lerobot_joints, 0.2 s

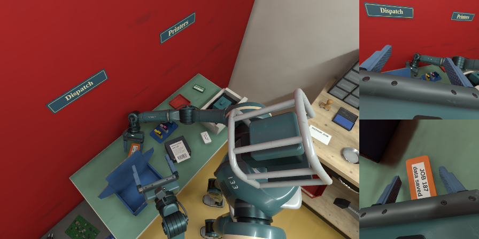R joints 54 18 -38 31 -96 79 -94, 595 -173 32, 1 67 -75, 100 -3 -1, 80. L joints 36 23 -17 140 -122 66 1, 400 26 448, 52 -85 -7, -85 -51 -14, 110. Torso joints 500. Base. Camera 272 255 1141, 7 -52 -85, -99 -13 0
{"right_j1.pos": 54.2, "right_j2.pos": 17.7, "right_j3.pos": -38.2, "right_j4.pos": 31.2, "right_j5.pos": -96.4, "right_j6.pos": 79.0, "right_j7.pos": -94.5, "right_grip.pos": 73, "left_j1.pos": 36.3, "left_j2.pos": 23.2, "left_j3.pos": -17.5, "left_j4.pos": 140.1, "left_j5.pos": -122.4, "left_j6.pos": 65.8, "left_j7.pos": 1.4, "left_grip.pos": 100, "t1.pos": 499.7, "forward.pos": 0.0, "left.pos": 0.0, "turn_left.pos": 0.0}

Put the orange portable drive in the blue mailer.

{"right_j1.pos": 54.7, "right_j2.pos": 15.6, "right_j3.pos": -38.5, "right_j4.pos": 27.0, "right_j5.pos": -96.5, "right_j6.pos": 77.5, "right_j7.pos": -96.8, "right_grip.pos": 73, "left_j1.pos": 36.3, "left_j2.pos": 23.2, "left_j3.pos": -17.5, "left_j4.pos": 140.1, "left_j5.pos": -122.4, "left_j6.pos": 65.8, "left_j7.pos": 1.4, "left_grip.pos": 100, "t1.pos": 499.7, "forward.pos": -0.1, "left.pos": 0.0, "turn_left.pos": 0.0}
